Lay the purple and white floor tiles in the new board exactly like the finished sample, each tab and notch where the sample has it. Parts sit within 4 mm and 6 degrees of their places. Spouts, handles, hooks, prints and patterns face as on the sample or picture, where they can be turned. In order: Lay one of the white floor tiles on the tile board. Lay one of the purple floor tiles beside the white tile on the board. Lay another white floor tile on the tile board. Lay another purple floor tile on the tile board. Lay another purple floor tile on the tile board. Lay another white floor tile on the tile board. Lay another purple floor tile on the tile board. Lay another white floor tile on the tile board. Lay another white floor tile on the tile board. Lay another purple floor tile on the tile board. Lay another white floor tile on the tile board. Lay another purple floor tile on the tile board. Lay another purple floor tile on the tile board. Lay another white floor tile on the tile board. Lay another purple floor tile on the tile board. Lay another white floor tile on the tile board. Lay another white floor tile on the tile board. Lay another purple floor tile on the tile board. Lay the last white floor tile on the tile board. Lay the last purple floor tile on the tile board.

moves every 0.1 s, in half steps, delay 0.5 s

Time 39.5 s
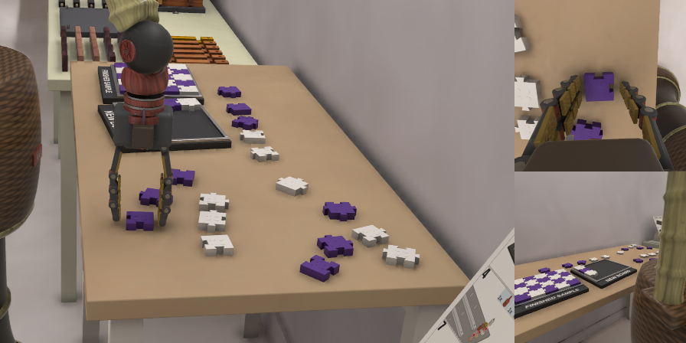C522 R460650576500600500401500489061e410499620

hold
hold
hold
hold
hold
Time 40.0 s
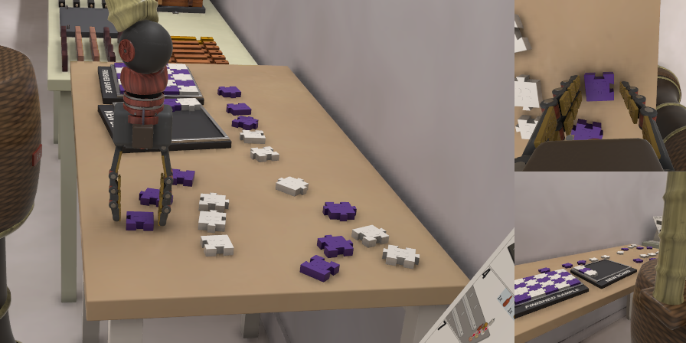C522 R460650576500600500401500489061e410499620

R499494503
R499478503500500500495
R498460507
R495446521500492500500
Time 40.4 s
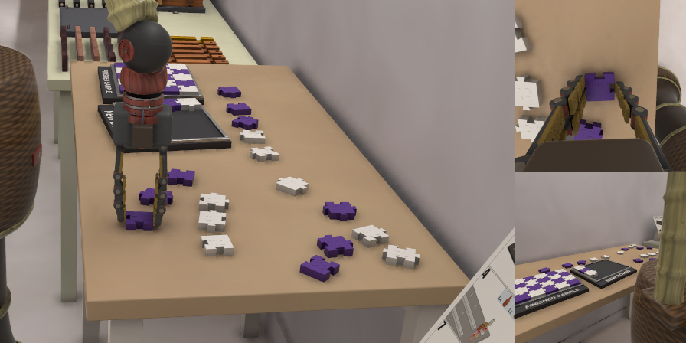C522 R460650576500600500401500489045e410499620

R489446546500484500500
R484452580500470500500
R480464609501460502500
R478480627501452502500
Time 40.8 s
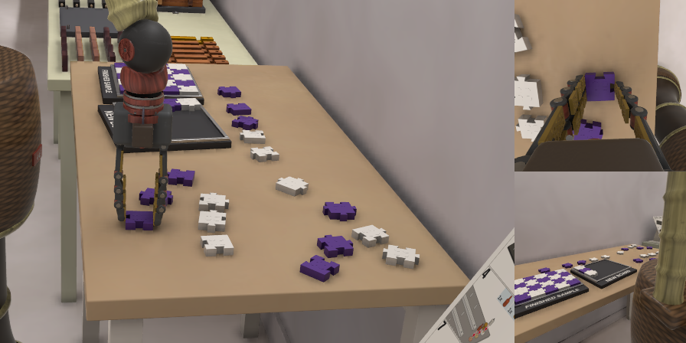C522 R460648576500600500401500489045e408497621

R476490630501450502500
R476498630503450501500
R476498630503450501500
R476498630502450499500
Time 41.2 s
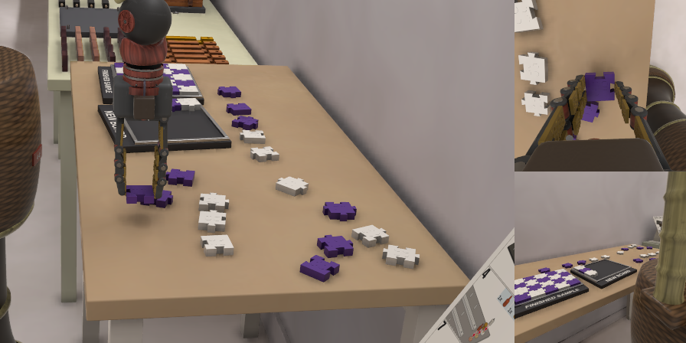C522 R458638587501600500403500475044e403488632

R475498632502448499500
R475498632503450501500e492482556
R477496631503450501500
R476498630504450501500
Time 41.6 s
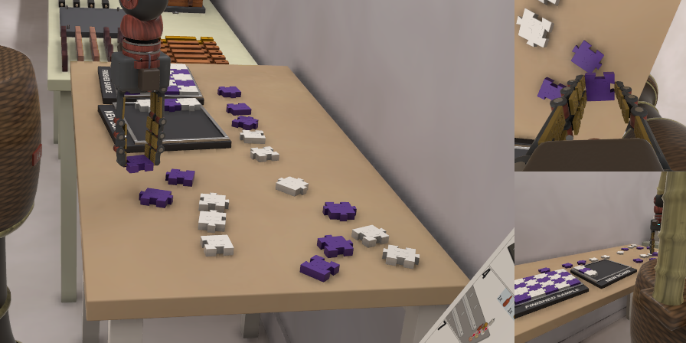C522 R454637613500600499417499444044e399483645

R476500630504448501500
R476498630504450501500
R476498630502450499500
R476500630504450499500
